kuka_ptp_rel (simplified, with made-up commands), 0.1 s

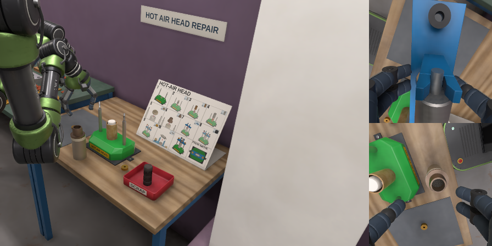R joints -48 7 120 -35 -103 -134, 404 47 219, 0 0 -100, -97 23 0, 68, tips 0 -43 145, 12 42 147, -12 42 146. L joints 4 6 127 -11 -93 -168, 501 273 242, 0 0 -100, 94 35 0, 47, tips 0 33 145, 12 -31 146, -12 -31 146. Torso joints 672. Base. Camera -155 -822 706, 73 50 -46, 60 -79 10

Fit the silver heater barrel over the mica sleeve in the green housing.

R: GRIP(67.8)
L: GRIP(32.2)
